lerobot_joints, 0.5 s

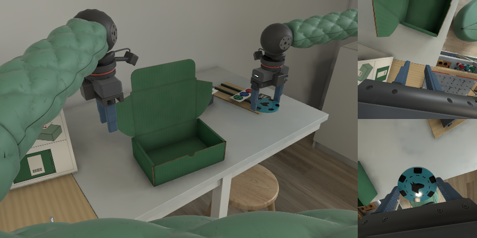R joints 82 55 -91 120 82 -86 81, 656 -232 118, 0 -1 -100, -28 -96 1, 89. L joints 85 51 -83 103 87 -92 -49, 792 263 207, 2 -2 -100, -98 19 -2, 36. Torso joints 670. Base. Camera 270 556 567, 60 -61 -52, -71 -70 0
{"right_j1.pos": 82.1, "right_j2.pos": 55.4, "right_j3.pos": -90.8, "right_j4.pos": 120.4, "right_j5.pos": 82.0, "right_j6.pos": -86.1, "right_j7.pos": 81.3, "right_grip.pos": 81, "left_j1.pos": 85.1, "left_j2.pos": 50.6, "left_j3.pos": -83.2, "left_j4.pos": 102.7, "left_j5.pos": 87.3, "left_j6.pos": -91.8, "left_j7.pos": -49.1, "left_grip.pos": 33, "t1.pos": 669.7, "forward.pos": 0.0, "left.pos": 0.0, "turn_left.pos": 0.0}

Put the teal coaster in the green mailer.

{"right_j1.pos": 82.8, "right_j2.pos": 39.4, "right_j3.pos": -90.7, "right_j4.pos": 112.4, "right_j5.pos": 82.3, "right_j6.pos": -87.2, "right_j7.pos": 89.2, "right_grip.pos": 76, "left_j1.pos": 86.0, "left_j2.pos": 50.3, "left_j3.pos": -83.6, "left_j4.pos": 102.3, "left_j5.pos": 87.4, "left_j6.pos": -93.6, "left_j7.pos": -54.2, "left_grip.pos": 33, "t1.pos": 668.4, "forward.pos": 0.0, "left.pos": 0.0, "turn_left.pos": 0.0}
